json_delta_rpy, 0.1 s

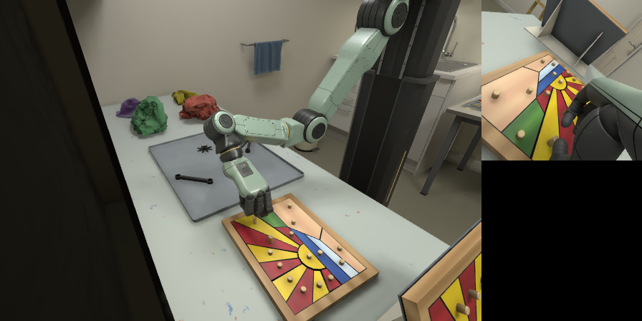R 637 110 63, 0 6 -100, -7 100 5, 10, tips 22 36 128, 24 77 131, 8 53 89, -13 48 79. Base. Camera 940 547 566, -44 -73 -53, -85 52 -2

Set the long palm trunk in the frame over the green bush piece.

{"arm": {"position": {"x": 3.8, "y": -22.4, "z": -0.1}, "rotation": {"roll": -0.5, "pitch": 0.0, "yaw": -3.5}}}
